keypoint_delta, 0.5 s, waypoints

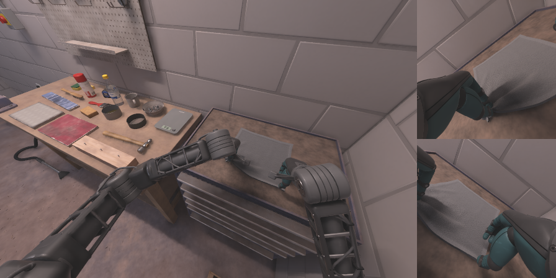R 266 465 237, 2 100 3, 45 -4 89, 36, tips 15 21 124, 21 72 125, 4 72 125, -13 72 122. L 97 489 349, 2 100 3, -45 4 -89, 0, tips 14 -38 125, 20 -52 126, 4 -52 126, -12 -47 122. Base. Head 24 47. Camera 595, 0 73 68, 100 0 0

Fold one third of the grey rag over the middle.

R497505493497500496503500503t501500500i501499500m500500500r500500500 L498507495499500499499500499t503479492i499514495m500506498r500500500 B500501500 E499500
